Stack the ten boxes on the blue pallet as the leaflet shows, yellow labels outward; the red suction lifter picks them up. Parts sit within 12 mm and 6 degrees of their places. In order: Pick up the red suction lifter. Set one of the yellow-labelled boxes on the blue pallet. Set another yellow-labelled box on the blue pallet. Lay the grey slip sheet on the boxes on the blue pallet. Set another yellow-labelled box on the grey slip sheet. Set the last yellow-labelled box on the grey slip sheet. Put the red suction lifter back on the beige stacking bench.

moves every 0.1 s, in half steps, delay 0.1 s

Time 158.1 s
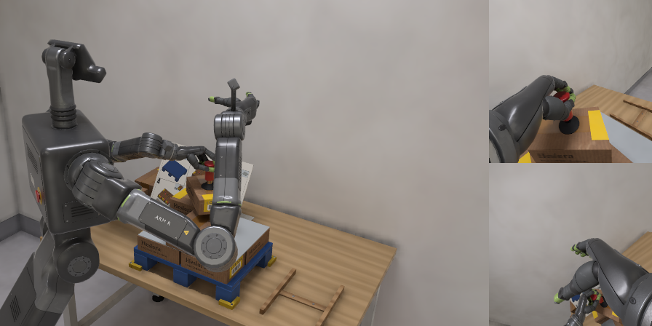C525 R499614603451503587587502549096t515488623i521606624m504606625r487607622l472604602e495671496 L483693643562578486430545444000t522442615i524434623m506428624r492471581l482468568e381698685

hold
hold
L502496486500508500500
L507496468502518499500
L515498451502528499500
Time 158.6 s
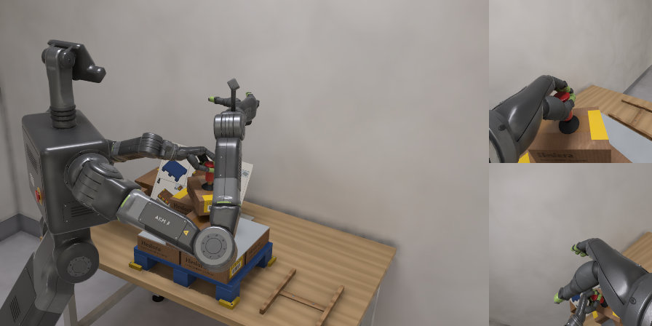C525 R499614603451503587587502549096t515488623i521606624m504606625r487607622l472604602e495671496 L484693640561577482427545448000t522442615i524434623m506428624r491471581l482468568e382698685

L520498442500534500500
L522498437500538500500
L522498437500538500500e528482503
L520500438502538499500e530480504
L520498438501538497500e534478502
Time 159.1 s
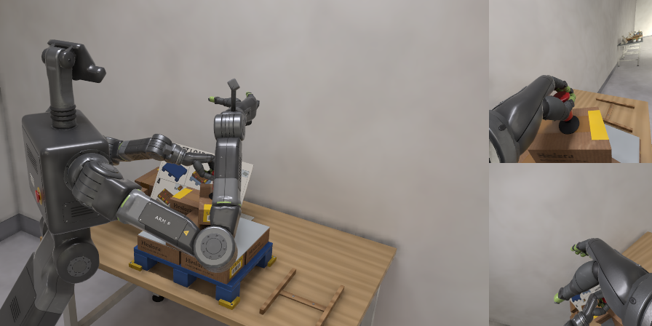C525 R499614603451503587587502549096t515488623i521606624m504606625r487607622l472604602e495670496 L491695625552578465415545473000t522442615i524434623m506428624r491471581l482468568e388695685

L522500439499538498500e538476502
L523498441500538500500e542470500
L523498441500538500500e547464500
L523502441500536500500e549460497
L521526446499534498500e543468493
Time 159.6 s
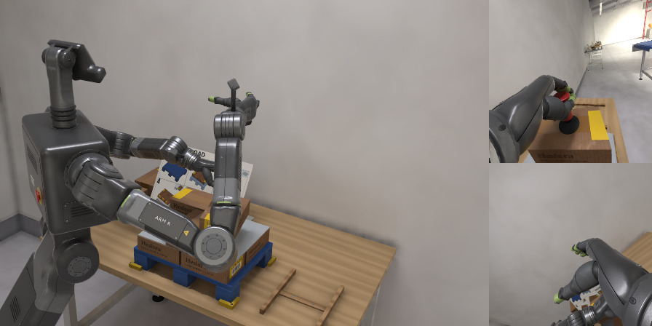C525 R499614603451503587587502549096t515488623i521606624m504606625r487607622l472604602e495671496 L497696609538578450411545502000t522442615i524434623m506428624r491471581l482468568e399688684

L518546454499530498500e535478490
L511558471502520499500e520496491
L503552488e506508493
L497532497e499510494
L496510502499500498500e497504499
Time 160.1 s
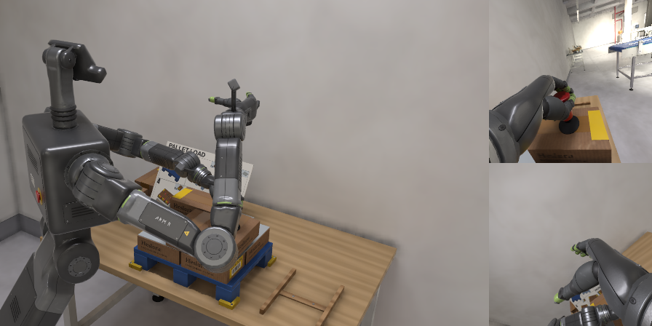C525 R499614603451503587587502549096t515488623i521606624m504606625r487607622l472604602e495671496 L500709602530578445412545515000t522442615i524434623m506428624r491471581l482468568e404687682

hold
hold
L496494502
hold
hold
hold
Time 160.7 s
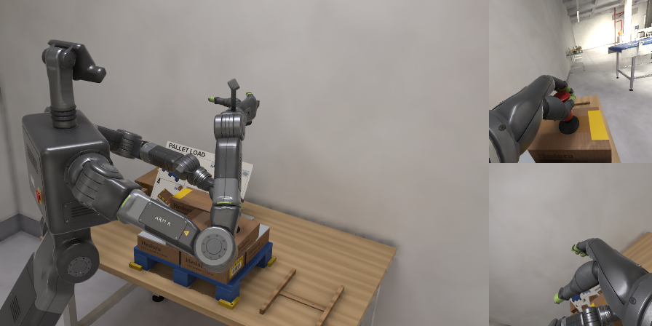C525 R499614603451503587587502549096t515488623i521606624m504606625r487607622l472604602e495671496 L500709602531577444412546515000t522442615i524434623m506428624r491471581l482468568e403687682

L486506509497500499500
L476516515495502498500
L473522517495502498500
L475516514
L484514508
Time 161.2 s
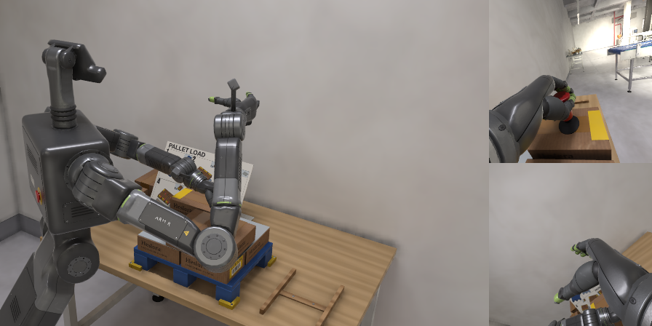C525 R499614603451503587587502549096t515488623i521606624m504606625r487607622l472604602e495671496 L496714604531575441413547514000t522442615i524434623m506428624r491471581l482468568e398689684

L491514504
L496514502
L498510501
L503506501502500510500
L507504501505500520500
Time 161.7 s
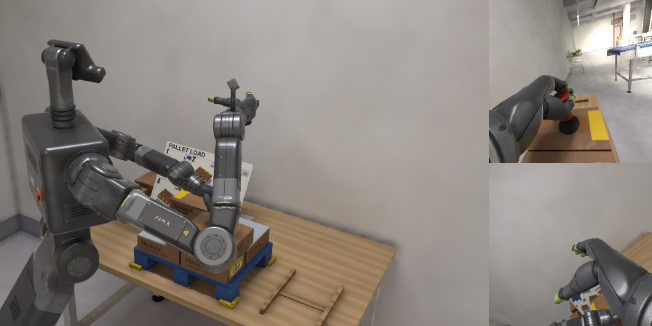C525 R498613603451503587587502549096t515488623i521606624m504606625r487607622l472604602e495671496 L496716605530575442412546514000t522442615i524434623m506428624r491471582l482468568e398689684

L513500499506500528500
L517500499505498531500
L517500499506498532500
L515504500505500531500
L512506501505500524500
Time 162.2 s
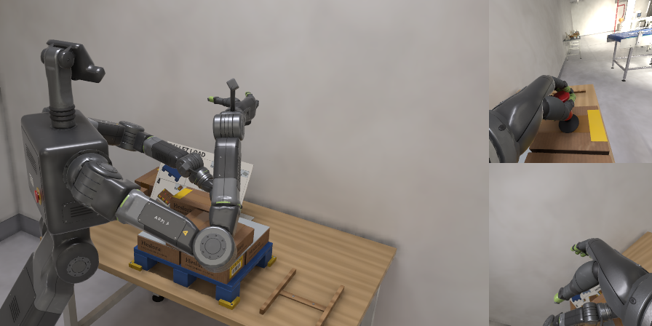C525 R498613603451503587587502549096t515488623i521606624m504606625r487607622l472604602e495671496 L499714604513582444405526516000t521442615i524435623m506428624r491471582l482468568e408678684

L507510501502500519500
hold
L496506502
Le504498498
hold
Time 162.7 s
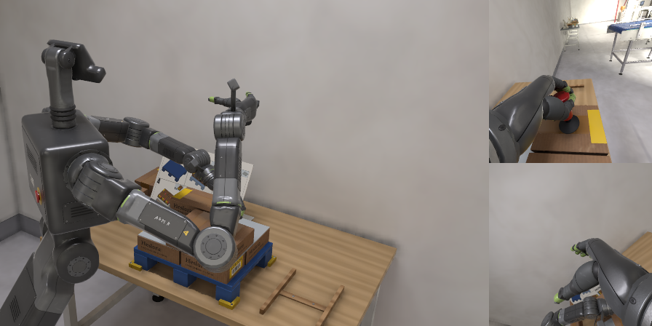C525 R499614603451503587587502549096t515488623i521606624m504606625r487607622l472604602e495671496 L500714604507583445403519516000t521442615i524434623m506428624r491471582l482468568e411675683

hold
L493480508501496502500
L488456521501492502500
L475446551499484498500
L458462581498476496500e429490551
